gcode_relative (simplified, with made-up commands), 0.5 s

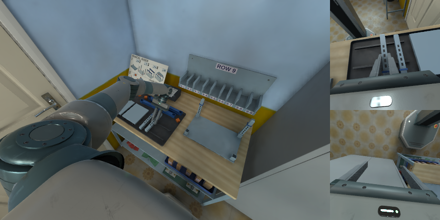R 361 -495 1041, 0 0 -100, 0 100 0, 128. L 520 419 821, -64 0 -77, 0 100 0, 19. Base. Head 34 49. Camera 120 43 1577, 54 37 -75, 56 -83 0

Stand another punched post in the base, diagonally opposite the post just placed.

T1 G91 G1 X-0.1 Y0.3 Z0.2
T2 G91 G1 X10.5 Y-94.4 Z44.6 A-0.2 B-14.8 C0.3 S0.3
